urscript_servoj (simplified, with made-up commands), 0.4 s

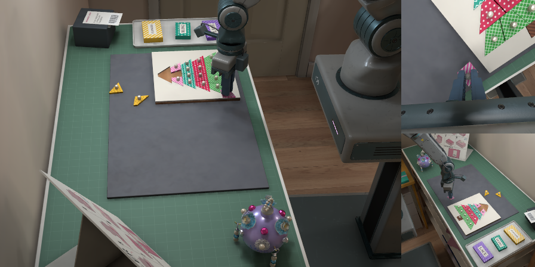R joints -8 22 -8 131 7 28 26, 431 5 70, 0 0 -100, -52 -85 0, 9. Torso joints 546. Camera 600 1119 924, -7 -74 -67, -100 7 3
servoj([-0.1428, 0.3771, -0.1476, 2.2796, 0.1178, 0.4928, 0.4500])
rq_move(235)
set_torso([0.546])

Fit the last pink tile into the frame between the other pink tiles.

servoj([0.1195, 0.4705, -0.0054, 2.0934, 0.0043, 0.5816, -0.2579])
rq_move(242)
